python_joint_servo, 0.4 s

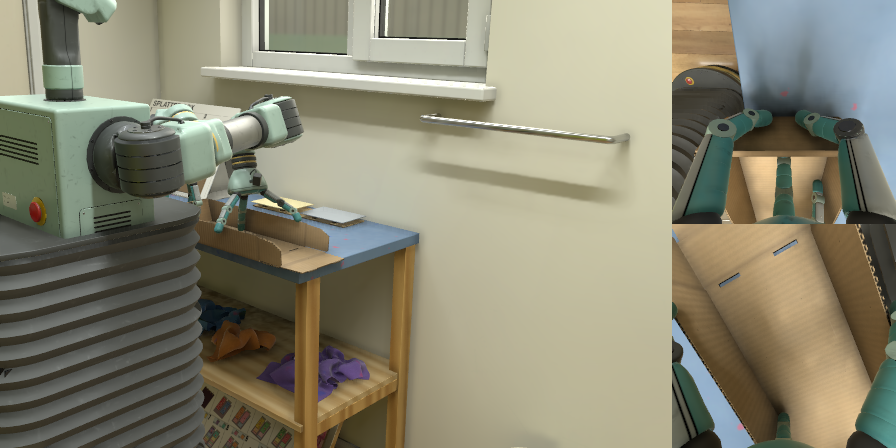R joints 96 -8 -107 64 -116 116 88, 496 45 30, -9 -29 -95, -57 80 -19, 142, tips 0 -110 127, 95 55 129, -96 55 128. L joints 78 52 -77 106 -135 117 45, 478 285 27, 0 -1 -100, 86 51 0, 33, tips 0 24 147, 21 -12 147, -22 -13 148. Torso joints 260. Base. Camera -593 -1152 483, 73 63 -26, 66 -75 2
right.servo_j([1.675, -0.146, -1.865, 1.125, -2.024, 2.019, 1.529])
right.gripper.move(0.142)
right.move_thumb(0.000, -0.110, 0.127)
right.move_index(0.095, 0.055, 0.129)
right.move_middle(-0.096, 0.055, 0.128)
left.servo_j([1.368, 0.909, -1.346, 1.849, -2.358, 2.040, 0.777])
left.gripper.move(0.033)
left.move_thumb(0.000, 0.024, 0.147)
left.move_index(0.021, -0.012, 0.147)
left.move_middle(-0.022, -0.013, 0.148)
torso.move(0.260)
base.move(0.000, 0.000, 0.000)

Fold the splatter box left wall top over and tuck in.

right.servo_j([1.651, -0.138, -1.861, 1.104, -2.003, 2.017, 1.503])
right.move_thumb(0.000, -0.100, 0.133)
right.move_index(0.097, 0.056, 0.127)
right.move_middle(-0.094, 0.054, 0.130)
left.servo_j([1.309, 0.956, -1.271, 1.823, -2.269, 1.962, 0.741])
left.gripper.move(0.012)
left.move_thumb(0.000, 0.016, 0.147)
left.move_index(0.014, -0.009, 0.147)
left.move_middle(-0.020, -0.012, 0.147)
